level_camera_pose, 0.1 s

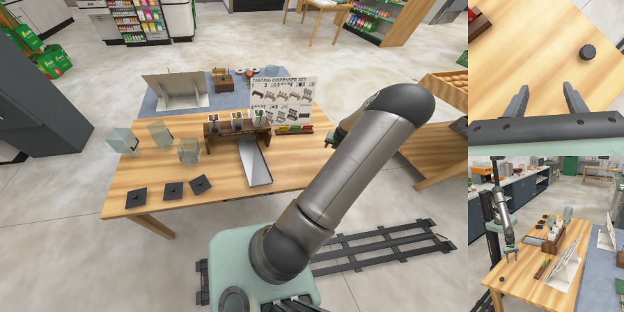R 535 645 544, 27 92 28, 84 -9 -53, 56. Base. Camera 741, 0 80 60, 100 0 0
R634661386527592528584491447056 B500500500

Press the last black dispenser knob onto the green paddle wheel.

R642663385516597516583495445056
